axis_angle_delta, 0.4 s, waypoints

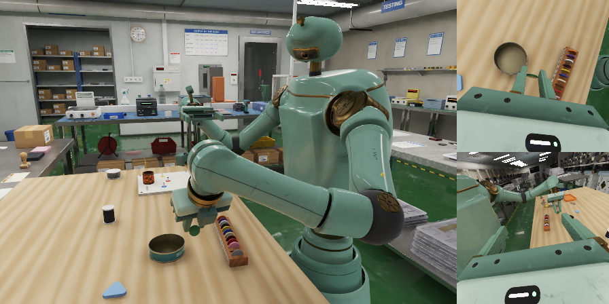R 436 -106 251, -20 98 -7, 98 20 1, 110. L 508 311 78, 14 -57 -81, -96 -27 3, 24. Camera 542 914 396, -18 -95 -25, -98 18 0

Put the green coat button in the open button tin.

right position: 0.0 -0.1 0.0; rotation: 0.61 -0.77 -0.21 0.1
left position: 5.9 -2.1 -1.0; rotation: 0.59 0.11 0.80 11.3; gripper: 2.1
